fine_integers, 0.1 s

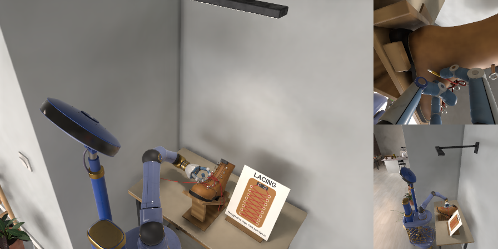R 516 12 945, -3 -99 -12, 1 -12 99, 26, tips 0 27 99, 15 9 133, -15 9 133. Base. Camera -517 -618 2174, 65 50 -57, 62 -79 2
51638,1174,94514,16862,-147,-317,2557,0,2696,9877,1532,899,13289,-1523,886,13259,0,0,0

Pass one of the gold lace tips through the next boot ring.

51601,1100,94489,16861,-147,-314,2566,0,2709,9741,1596,885,13325,-1575,941,13310,0,-1,0
